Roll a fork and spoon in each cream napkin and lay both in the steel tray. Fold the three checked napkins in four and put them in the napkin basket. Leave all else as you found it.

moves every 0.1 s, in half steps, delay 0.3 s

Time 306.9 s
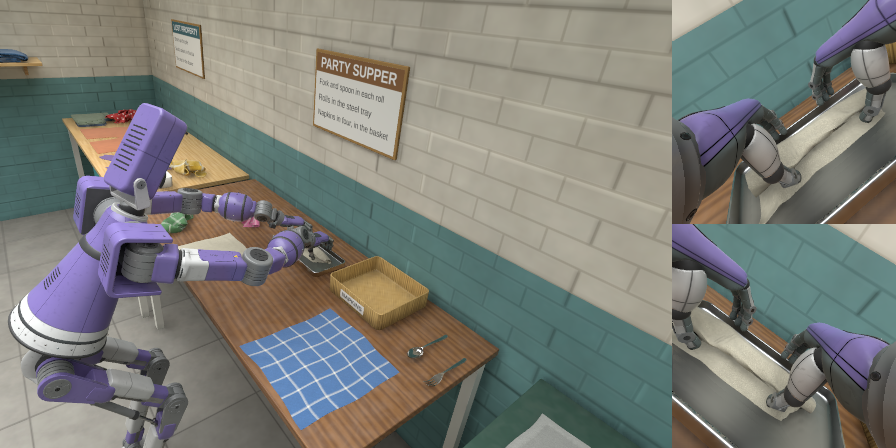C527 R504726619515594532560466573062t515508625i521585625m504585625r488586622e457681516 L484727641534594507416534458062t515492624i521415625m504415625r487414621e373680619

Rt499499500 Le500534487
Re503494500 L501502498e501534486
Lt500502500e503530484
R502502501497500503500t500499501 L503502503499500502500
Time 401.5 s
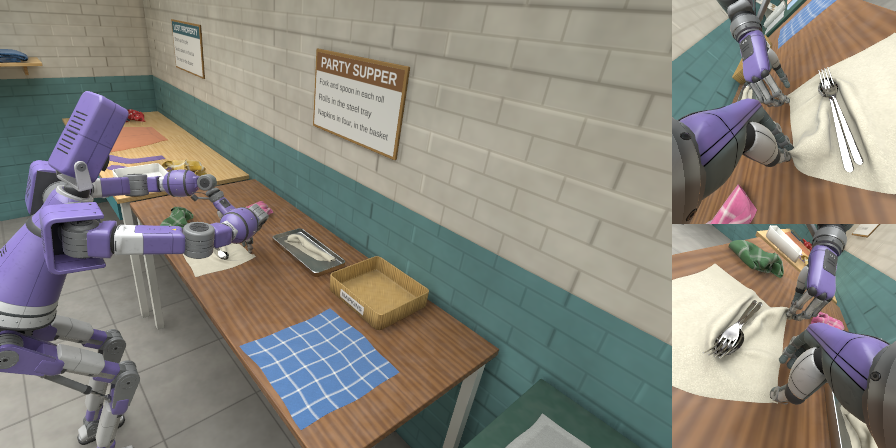C527 R430725616504600505448498585041t515519625i521575625m504574625r488575621e410669530 L404723644508599508415503553000t511460624i521451625m504449626r487453622e308679648

R499520502498494499500 L502508501
R500518500 L502506501
R502514501 L502504501
hold
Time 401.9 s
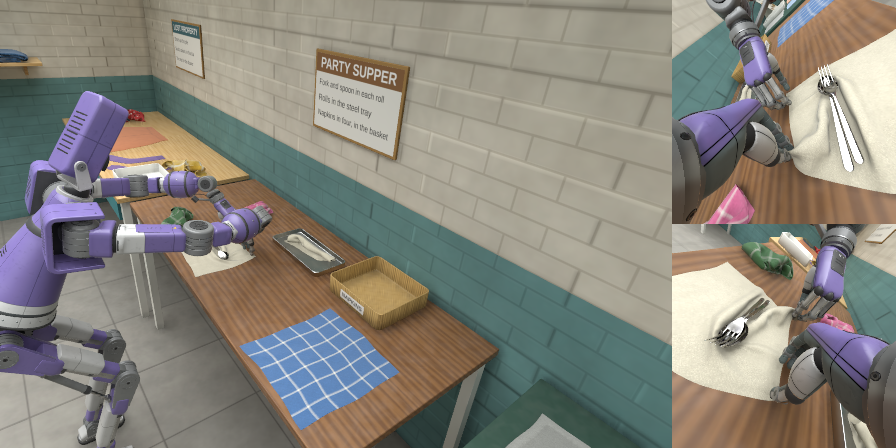C527 R430729616504600503442500581041t515519625i521575625m504574625r488575621e408671536 L404724644508599508415503552000t511460624i521451625m504449626r487453622e308680648

R500504500
hold
hold
Rt501501500
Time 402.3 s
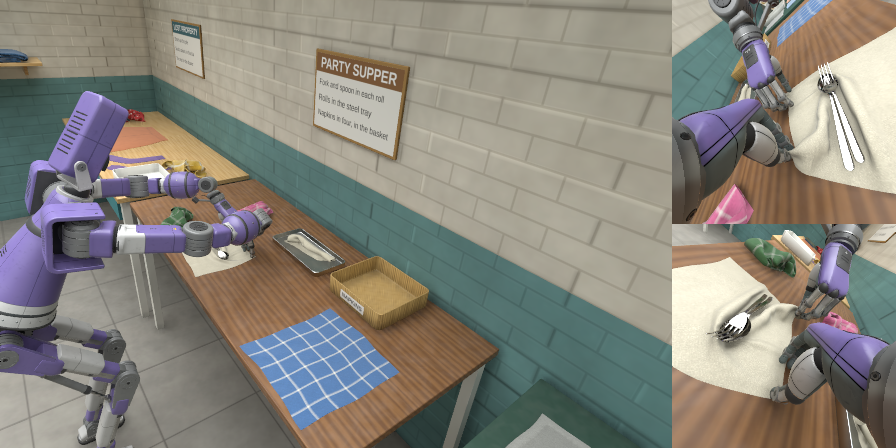C527 R431731616504600503441500581040t515519625i521574625m504574625r488575621e407672536 L404725645508599508415503553000t511460624i521451625m504449626r487453622e309680648

R500502500
R500504500i499500500
R500506500
Rt501501499
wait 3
R501506498500500500500t499503501i500496500m500496500r500496500
R502508501502500501500i500495500m500495500r500495500
R500508503502500501500t500504500m500495500
R496510505t499505500i500495500m500495500r500495500
R496508505502498501500i500495500m500495500r500496500
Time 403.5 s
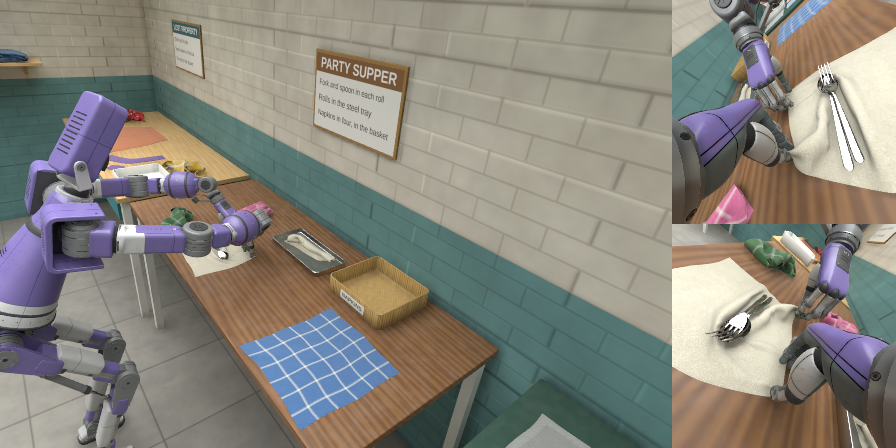C527 R431731616504600504441499581035t516521625i521571625m504571625r488572621e407672536 L404725645508599508415503553000t511460624i521451625m504449626r487453622e309680648

R496508505i500495500m500495500r500495500
R496508505t500507500i500495500m500495500r500496500
R496508505i500495500m500495500r500496500
R495508506t500508499i500495500m500495500r500495500
